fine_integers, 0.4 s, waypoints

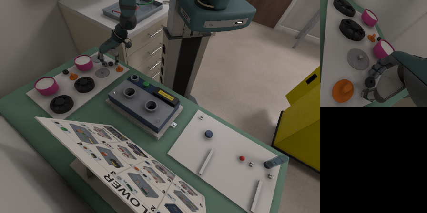R 27 -468 22, 0 0 -100, -10 -99 0, 38, tips 15 20 125, 24 73 126, 7 73 125. Base. Camera 716 -421 563, -54 20 -81, 26 96 6
2673,-46819,2193,-31360,1591,17,3768,1517,2032,12486,2391,7317,12582,664,7282,12532,0,0,0

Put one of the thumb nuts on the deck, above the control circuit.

2669,-46836,2170,-31362,1591,19,2036,1527,3071,12492,2396,6145,12593,662,6450,12538,0,0,2
